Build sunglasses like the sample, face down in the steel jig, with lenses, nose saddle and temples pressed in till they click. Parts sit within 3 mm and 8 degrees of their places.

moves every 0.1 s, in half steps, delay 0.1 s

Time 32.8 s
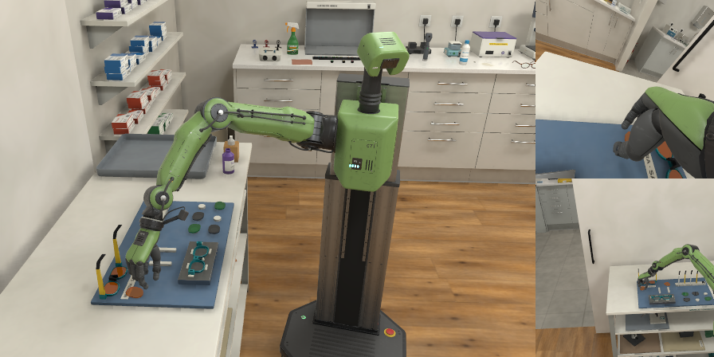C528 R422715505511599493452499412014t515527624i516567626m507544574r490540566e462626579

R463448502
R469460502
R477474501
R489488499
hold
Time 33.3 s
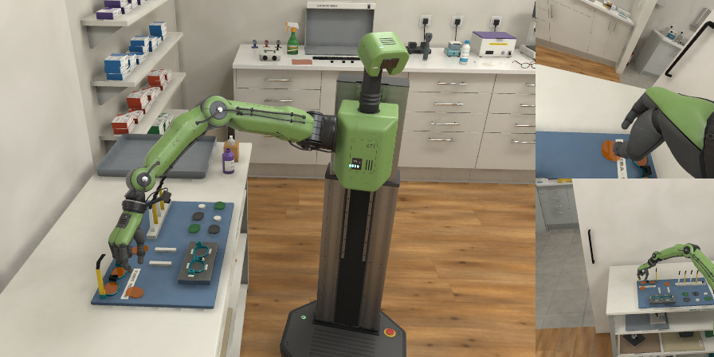C528 R414702506513599493453500412014t515527624i516567626m507544574r490540566e461625580

R500500500
hold
hold
R500510500e500510500
R500526500e500528500
R500542500e499542498
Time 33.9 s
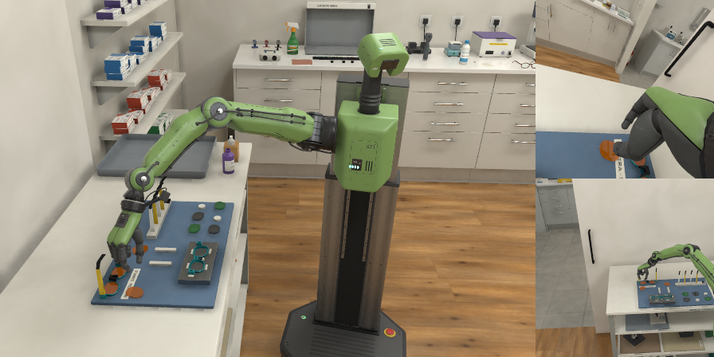C528 R413704506513599493453500412014t515527624i516567626m507544574r490540566e461626580

R499550498e501546497
R499552498e501546497
R502546499e499544498
R500532500e500538500
R500514500e500520500
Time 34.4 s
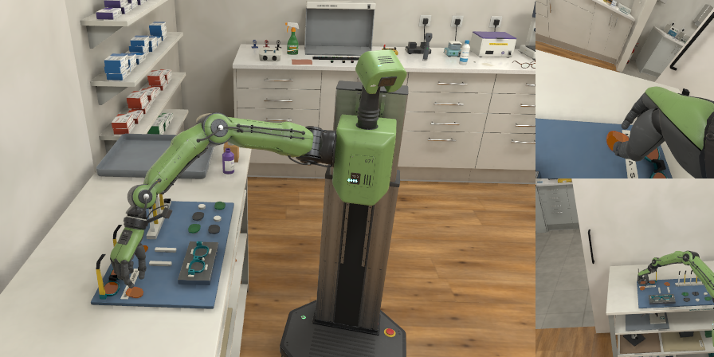C528 R413717506513599493453500412014t515527624i516567626m507544574r490540566e461638580

R500502500
hold
hold
hold
R495516497504502505500
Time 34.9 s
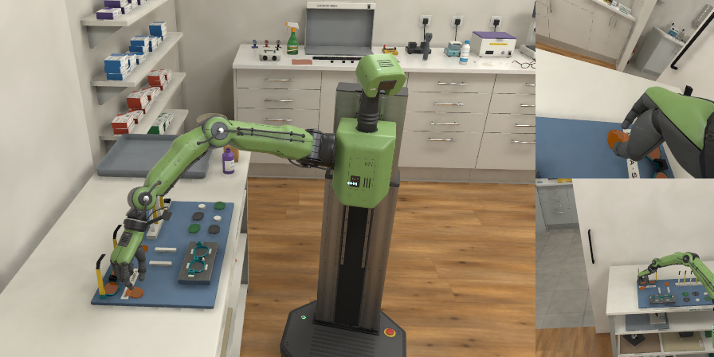C528 R413717506513599493453500412014t515527624i516567626m507544574r490540566e461640580

R490528497505502509500
R492524496
R497516499501502504500
R500510500
R502508499501500502500
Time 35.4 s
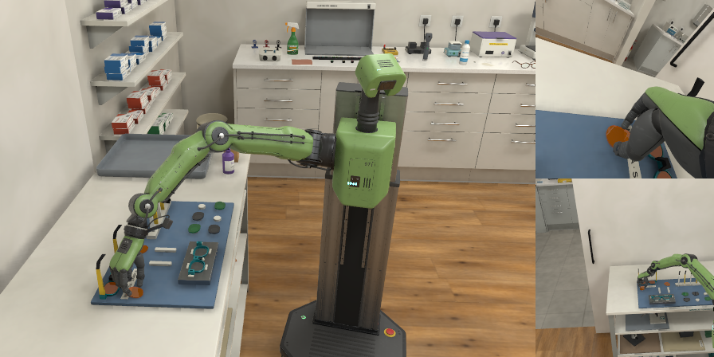C528 R411723506508600495452500412014t515527624i516567626m507544574r490540566e462642578

hold
hold
Rt500504500i500495500
hold
Rt500505500i500494500
Rt500504500i500497499
